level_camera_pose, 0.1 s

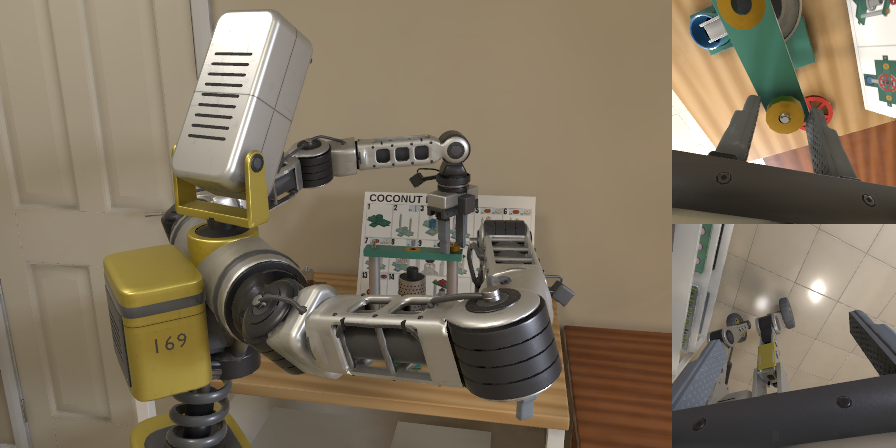R 205 506 837, 0 100 0, 37 0 -93, 110. L 230 488 1380, 1 100 0, 74 -1 67, 42. Base. Camera 720, -1 30 95, 100 3 0
R551626459500600500537500407110 L558622595501600500574499567042 B500500500

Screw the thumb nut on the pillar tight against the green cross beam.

L558622595501600500538499592042
